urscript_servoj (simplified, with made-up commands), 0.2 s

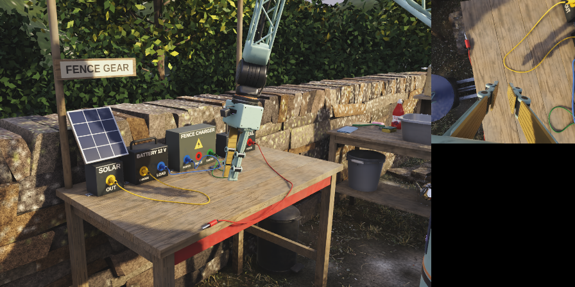R joints 4 49 113 38 17 -110, 762 13 98, 8 18 -98, 94 -34 2, 28. Torso joints 242. Base. Camera -50 941 514, 67 -70 -25, -72 -69 1
servoj([0.0660, 0.8528, 1.9763, 0.6561, 0.3023, -1.9187])
rq_move(215)
set_torso([0.242])
set_base([0.000, 0.000, 0.0000])

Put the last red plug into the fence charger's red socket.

servoj([-0.0117, 0.8448, 2.0239, 0.7001, 0.2962, -2.0262])
set_base([0.000, 0.000, -0.0001])
